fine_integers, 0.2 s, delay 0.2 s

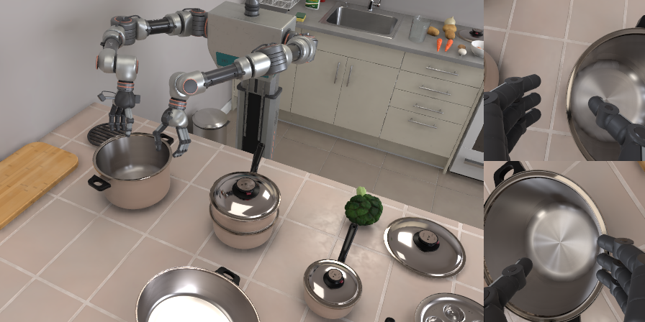R 758 -187 225, 42 11 -90, -44 -85 -30, 76, tips 0 -47 145, 23 46 147, 0 46 147, -23 46 146. L 787 32 234, 50 4 -87, 8 -100 0, 56, tips 0 38 145, 23 -35 146, 0 -35 146, -23 -35 146. Base. Camera 1796 743 1182, -71 -31 -63, -43 90 5
75761,-18694,22543,-27712,7474,-5657,7585,0,-4736,14495,2303,4600,14700,0,4619,14657,-2303,4631,14614,78720,3243,23430,-30107,-1281,-8076,5552,0,3774,14478,2303,-3548,14647,0,-3548,14647,-2303,-3549,14646,0,0,0

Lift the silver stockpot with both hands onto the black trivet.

79893,-22868,22196,-29632,1440,-7266,7642,0,-4727,14475,2303,4623,14665,0,4608,14665,-2303,4638,14622,79112,2183,22560,-30105,-1277,-8087,5578,0,3769,14404,2303,-3583,14651,0,-3584,14651,-2303,-3584,14651,0,1,-2
